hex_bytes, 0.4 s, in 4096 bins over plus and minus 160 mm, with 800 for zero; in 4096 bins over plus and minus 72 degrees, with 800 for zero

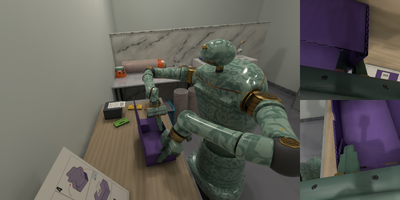R 25 515 621, 17 71 -69, -97 -1 -25, 0. L 7 524 435, -57 81 -13, 23 0 -97, 9. Base. Camera 567, -3 47 88, 100 6 0

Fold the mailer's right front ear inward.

6A89313A0800800800E1B800800800800800800FFF800800800
